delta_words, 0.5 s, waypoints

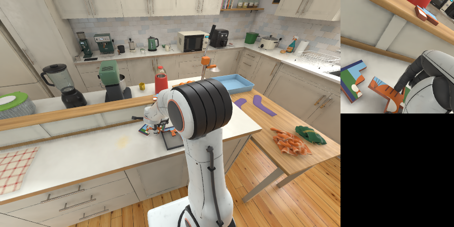R -88 683 614, -1 100 1, 17 -1 98, 31, tips 22 30 176, 22 100 178, 9 64 89, -14 60 80, -31 60 72. Base. Head -17 41. Camera 742, 0 66 75, 100 0 0

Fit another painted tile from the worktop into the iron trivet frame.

R right 76 up 2 near 32 cw 33 tipright 1 close 15t502526494i503476494m500500500r500500500l501500500 B500500500 E499500
